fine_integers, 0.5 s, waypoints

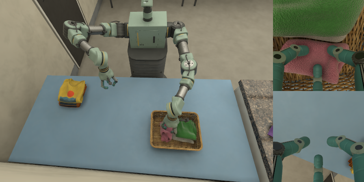R 476 -244 1009, 8 0 -100, 0 -100 0, 36, tips 0 -26 146, 23 13 146, -23 13 146. L 711 172 857, 18 3 -98, 86 49 17, 38, tips 0 27 147, 23 -15 147, -23 -15 146. Base. Camera 986 37 1835, -49 -10 -87, -8 99 -7
47606,-24387,100852,31370,6,1296,3614,0,-2617,14635,2259,1306,14647,-2259,1278,14646,71104,17197,85731,15097,25907,1690,3831,0,2667,14695,2345,-1463,14685,-2253,-1516,14622,0,0,0

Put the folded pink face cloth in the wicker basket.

47585,-24393,100864,31368,7,1292,3635,0,-2626,14634,2264,1320,14642,-2273,1274,14641,71046,17594,90719,14876,25617,241,4978,0,3289,14683,2885,-1652,14664,-2869,-1687,14668,-12,-8,0
